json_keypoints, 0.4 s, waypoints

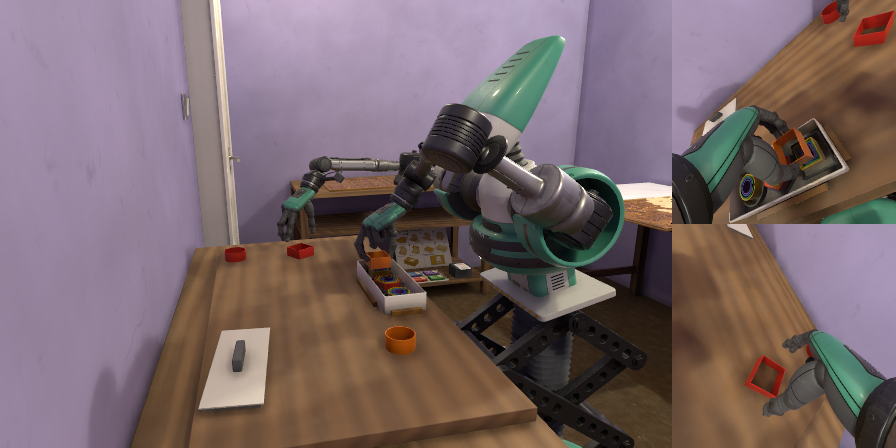R 541 -377 913, 2 0 -100, 83 56 1, 95, tips 15 -8 124, 24 102 126, 6 102 125, -10 40 66, -22 39 60. L 378 -99 919, 0 0 -100, -100 -1 0, 46, tips 15 -14 124, 24 -76 126, 6 -75 125, -10 -43 56, -22 -41 51. Base. Camera 681 980 1282, -18 -95 -24, -98 19 -3
{"right": {"points": [539.0, -376.6, 1033.0, 493.3, -409.2, 912.4, 588.6, -345.2, 913.7], "thumb": [14.5, -7.8, 123.9], "index": [23.8, 101.9, 125.6], "middle": [6.2, 102.2, 125.0], "ring": [-10.0, 40.4, 65.9], "little": [-21.6, 39.3, 59.5]}, "left": {"points": [378.0, -99.2, 1039.1, 344.5, -99.5, 919.2, 410.9, -99.1, 919.0], "thumb": [15.5, -14.2, 124.3], "index": [24.1, -75.6, 125.5], "middle": [6.2, -75.4, 125.3], "ring": [-10.1, -42.9, 56.1], "little": [-21.7, -41.4, 50.7]}, "base": [0.0, 0.0, 0.000]}

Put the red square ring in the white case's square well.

{"right": {"points": [539.1, -377.0, 1013.8, 503.9, -401.7, 893.4, 576.9, -351.7, 894.3], "thumb": [14.6, 6.8, 124.0], "index": [23.7, 89.9, 125.4], "middle": [6.1, 87.9, 125.0], "ring": [-10.0, 40.5, 65.7], "little": [-21.5, 39.2, 59.6]}, "left": {"points": [370.5, -115.0, 1032.8, 345.4, -112.6, 912.7, 396.8, -113.2, 912.9], "thumb": [16.5, -26.3, 123.1], "index": [23.5, -70.0, 125.1], "middle": [6.0, -70.2, 124.0], "ring": [-10.4, -42.8, 56.0], "little": [-21.0, -40.6, 51.2]}, "base": [0.1, -0.1, 0.000]}
